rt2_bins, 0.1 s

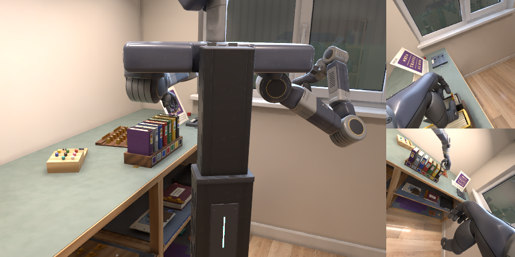R 323 -416 290, 14 0 -99, 78 62 11, 50, tips 15 14 124, 21 79 125, 4 79 125, -13 80 122, -27 82 109. L 656 62 174, -17 -29 -94, -86 50 0, 10, tips 18 -30 107, 18 -63 108, 7 -45 64, -10 -42 58, -22 -41 52. Base. Camera -1059 224 590, 95 -14 -28, -14 -99 2

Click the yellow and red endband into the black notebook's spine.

0 128 128 128 128 128 128 122 128 128 128 128 128 128 128 128 128 128 128 128 128 128 128 127 126 127 128 128 128 255 128 128 128 128 128 128 128 128 128 128 128 128 128 128 128 128 128 128
